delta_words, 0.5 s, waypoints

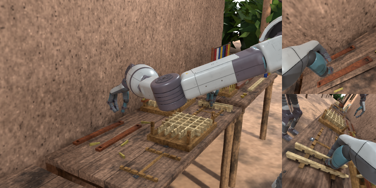R 508 714 2069, -1 100 0, -64 0 -77, 0, tips 22 45 153, 26 68 155, 8 54 86. L -118 581 1585, -1 100 0, 84 1 -55, 22, tips 21 -37 153, 30 -79 155, 6 -79 154. Base. Camera 754, 0 30 95, 100 0 0

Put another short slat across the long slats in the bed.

R left 10 up 25 near 15 tipright 1 open 1t501514495i502485494m500501494 L right 0 open 1t500500500i500500500m500500500 B500500500
